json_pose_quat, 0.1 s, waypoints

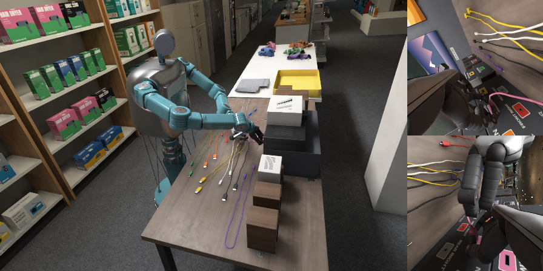R 667 -161 103, 58 -1 -82, -5 100 -6, 6, tips 18 32 107, 18 61 109, 6 45 63. L 600 -153 135, 94 -6 -35, 6 100 0, 25, tips 16 -19 107, 16 -74 108, 6 -44 74. Base. Camera 806 -1226 830, -35 78 -52, 94 33 -12
{"right": {"position": [0.667, -0.161, 0.103], "rotation": [0.304, -0.034, 0.952, -0.018], "gripper": 0.006, "thumb": [0.018, 0.032, 0.107], "index": [0.018, 0.061, 0.109], "middle": [0.006, 0.045, 0.063]}, "left": {"position": [0.600, -0.153, 0.135], "rotation": [0.571, 0.024, 0.820, -0.018], "gripper": 0.025, "thumb": [0.016, -0.019, 0.107], "index": [0.016, -0.074, 0.108], "middle": [0.006, -0.044, 0.074]}, "base": [0.000, 0.000, 0.000]}

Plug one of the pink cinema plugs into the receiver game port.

{"right": {"position": [0.671, -0.161, 0.104], "rotation": [0.307, -0.036, 0.951, -0.018], "gripper": 0.000, "thumb": [0.018, 0.059, 0.087], "index": [0.024, 0.033, 0.087], "middle": [0.006, 0.044, 0.064]}, "left": {"position": [0.619, -0.163, 0.120], "rotation": [0.572, 0.020, 0.820, -0.016], "gripper": 0.019, "thumb": [0.017, -0.022, 0.106], "index": [0.017, -0.069, 0.108]}}
